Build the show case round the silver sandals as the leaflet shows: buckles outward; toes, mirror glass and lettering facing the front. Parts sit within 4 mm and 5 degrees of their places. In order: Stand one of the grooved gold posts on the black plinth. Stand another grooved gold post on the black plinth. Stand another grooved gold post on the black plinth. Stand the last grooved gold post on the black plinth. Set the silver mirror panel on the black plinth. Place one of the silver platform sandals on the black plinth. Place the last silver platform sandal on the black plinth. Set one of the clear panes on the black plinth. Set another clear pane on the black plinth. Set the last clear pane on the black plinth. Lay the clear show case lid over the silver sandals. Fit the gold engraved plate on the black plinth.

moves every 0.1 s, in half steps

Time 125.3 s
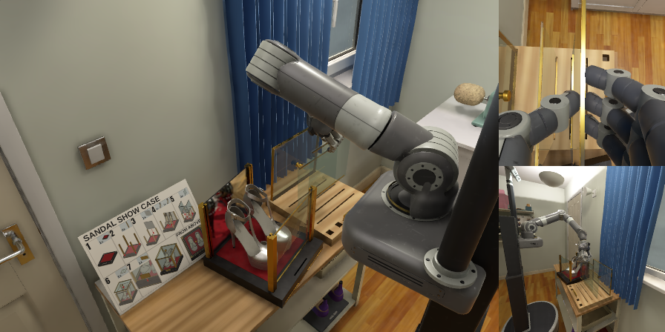C535 R570687558542586528567492426000t500488675i530510677m500509678r470509678e510578461

R490394475499496497500
R489394471499494497500
R488396468498494499500
R486396469498492499500
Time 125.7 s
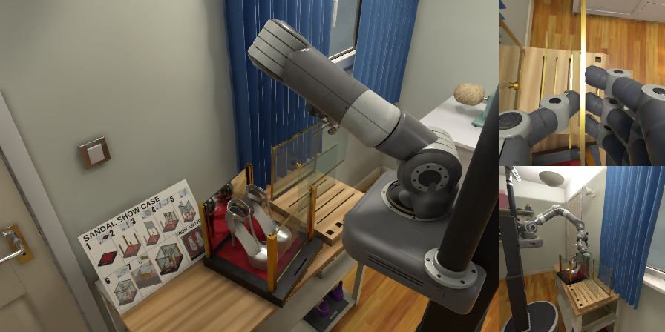C535 R567664551541586530570492429000t500488675i530510677m500509678r470509678e512564447

R484396469499492497500
R482398468501492498500
R478398467500490500500
R476398466498490499500
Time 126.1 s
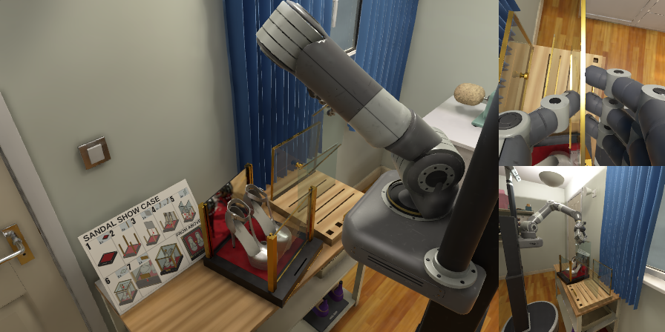C535 R563641544538586534575492435000t500488675i530510677m500509678r470509678e516552431

R474400465498490499500
R468402465499488497500
R464404464499486497500
R461406462498484499500e536470436
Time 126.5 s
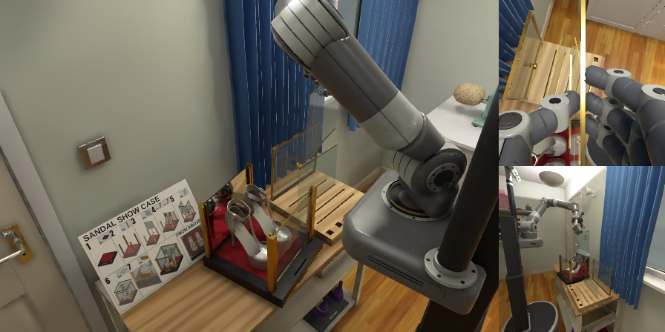C535 R557622537536586536580492441000t500488675i530510677m500509678r470509678e522545415

R457410461498482499500e523484436
R451414459501482498500e508500437
R438420458501478498500e516498440
R432428454498476499500t500519491i500490496m500489495r500489495
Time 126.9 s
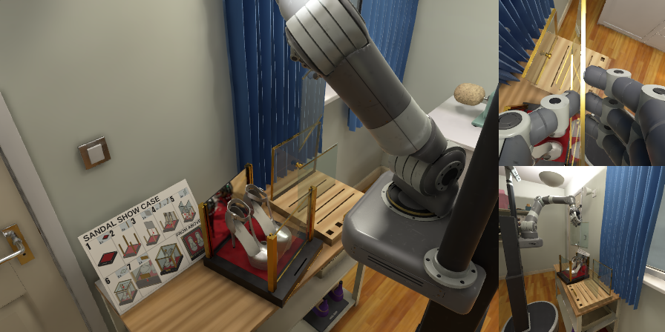C535 R543601527529586542589491456000t500488675i530510677m500509678r470509678e527543400

R430440453498472499500
R424452451498470499500
R417468448500466500500
R412484449500464500500e535494451
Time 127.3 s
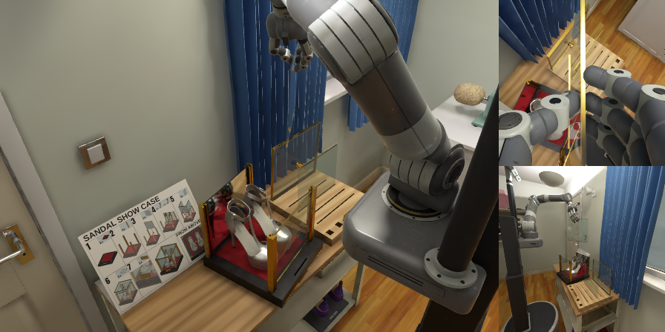C535 R526593516518586548597491479000t500488675i530510678m500509678r470509678e534541388

R415502448498464499500e535494457
R418514449498464499500e533496461
R420528450500462500500e533498463
R426538447500462500500e531496467
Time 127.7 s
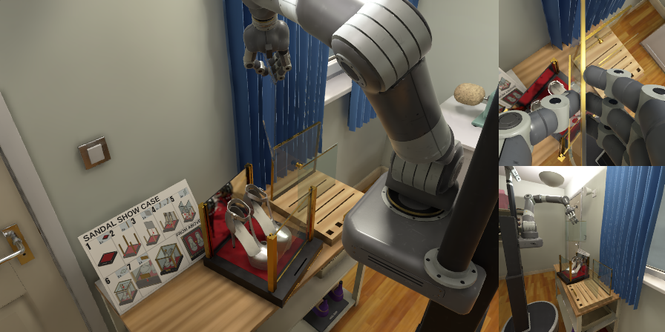C535 R507598504505586551599490508000t500488675i530510678m500509678r470509678e541541379

R433546446499464502500
R436552447499464502500
R441558447500462500500e515510469
R446560444500462500500e515510471
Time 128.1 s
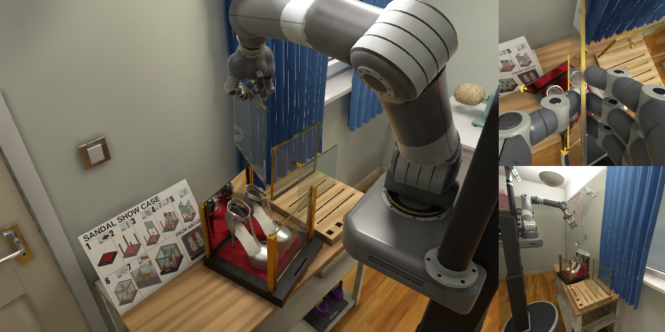C535 R493610493490586551593490535000t500488675i530510678m500509678r470509678e546542372

R451562442499462502500
R458564440499462502500
R464566440499464502500
R468566437497464501500
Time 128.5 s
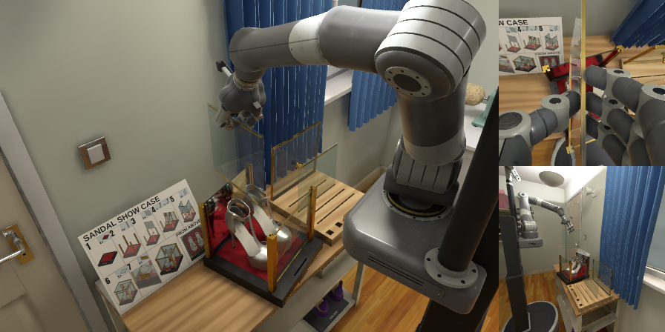C535 R483625479476586546579490560000t500488675i530510678m500509678r470509678e552540369

R470564436498464499500
R478560443500468500500
R487550455499476502500
R491538467499482502500
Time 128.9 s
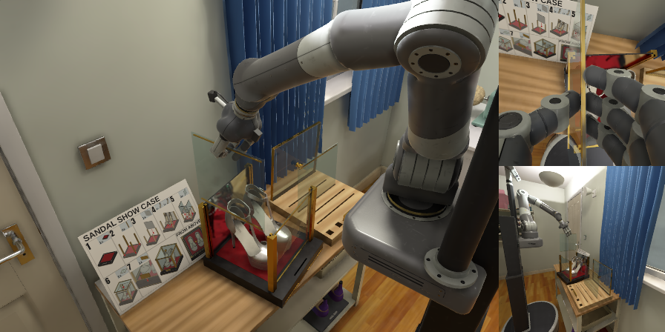C535 R478638467467586540564490576000t500488675i530510678m500509678r470509678e558535372

R495526483
R498518493498496499500
R499512497
R502508501
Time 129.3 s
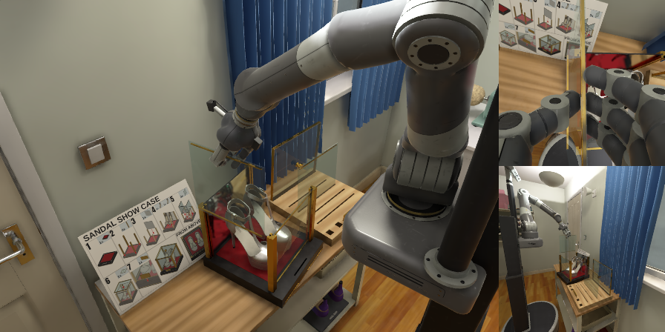C535 R477642466466586538562490578000t500488675i530510678m500509678r470509678e558534375

R502504501
hold
R500500500
hold
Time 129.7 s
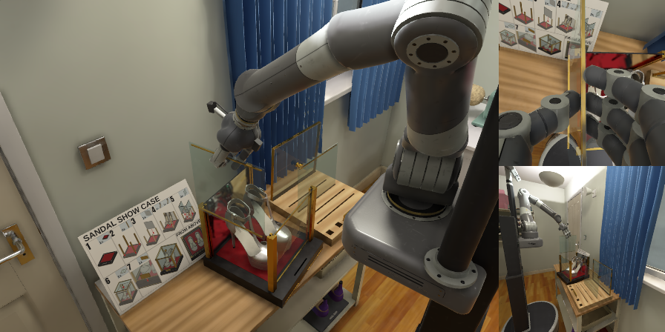C535 R477643466466586538562490578000t500488675i530510678m500509678r470509678e558534376

hold
hold
Rt500518492i500489495
hold
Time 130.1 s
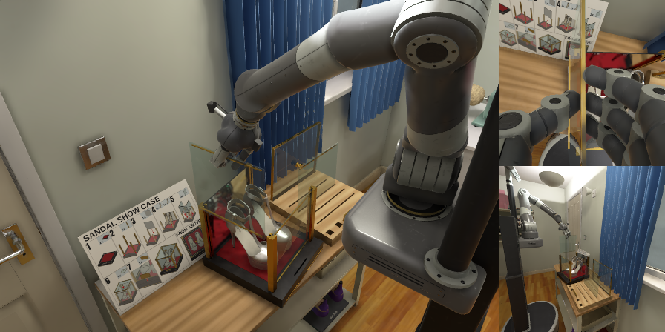C535 R478643466466586538562490578000t500488675i530510678m500509678r470509678e558534376

R502498501
R503498503
R507498509
R510498512
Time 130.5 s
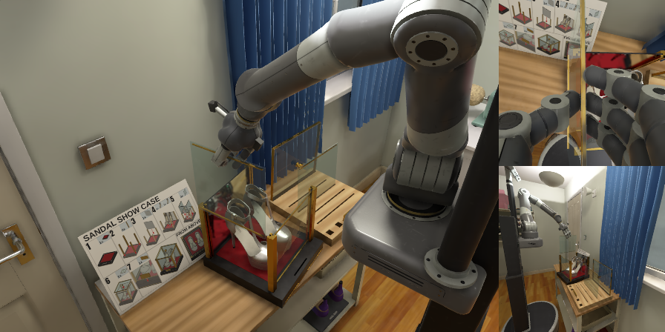C535 R478643467466586538562490578000t500488675i530510678m500509678r470509678e558533377

R513500516
R515500518500498500500
R515502518
R512502515
